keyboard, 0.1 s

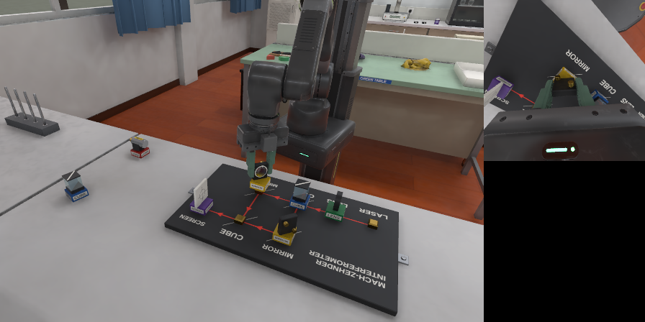R 56 407 612, 0 100 0, 94 0 34, 38. Camera 486, 1 53 85, 100 -3 0

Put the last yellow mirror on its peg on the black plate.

> f3 x6
